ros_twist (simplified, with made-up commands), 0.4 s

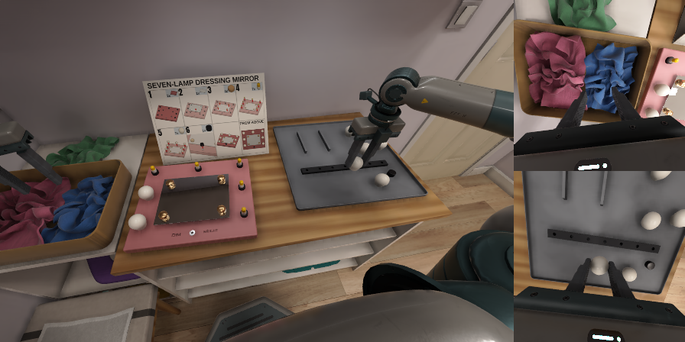R 450 -491 92, 1 0 -100, -20 -98 0, 43. L 611 411 156, 0 0 -100, 12 -99 0, 60. Base. Head -19 49. Camera 128 -26 573, 62 -21 -76, -33 -95 0

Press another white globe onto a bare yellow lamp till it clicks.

right_twist: {linear: {x: 0.071, y: 0.199, z: 0.045}, angular: {x: 0.00, y: 0.00, z: 0.00}}
right_gripper: {position: 0.033}
left_twist: {linear: {x: 0.001, y: 0.001, z: -0.001}, angular: {x: 0.00, y: 0.00, z: 0.00}}
left_gripper: {position: 0.060}
cmd_vel: {linear: {x: 0.000, y: 0.000}, angular: {z: 0.000}}
head: {pan: 0.00, tilt: 0.00}
